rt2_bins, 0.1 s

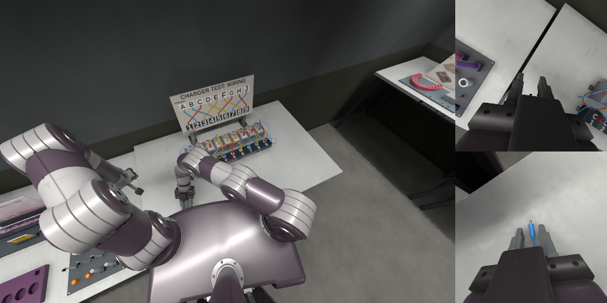R 230 181 23, -60 8 -79, 14 99 -1, 32. L 365 423 184, 37 28 -88, 61 -80 0, 32. Base. Camera 10 -7 903, 52 -8 -85, -15 -99 0

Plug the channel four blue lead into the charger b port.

0 128 128 127 128 128 128 168 128 128 128 128 128 128 168 128 128 128
